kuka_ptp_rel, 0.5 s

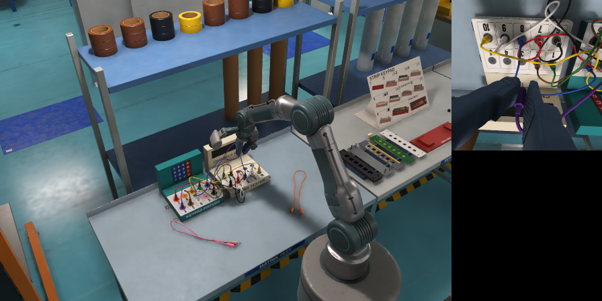R joints -1 29 95 -4 37 21, 674 -3 197, 31 -4 -95, 29 96 5, 10. Torso joints 204. Base. Camera -483 817 1347, 65 -42 -63, -57 -82 -3

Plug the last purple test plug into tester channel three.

PTP_REL {A1 -1.42, A2 8.24, A3 2.61, A4 -20.02, A5 -14.12, A6 24.17}
GRIP(0.1)
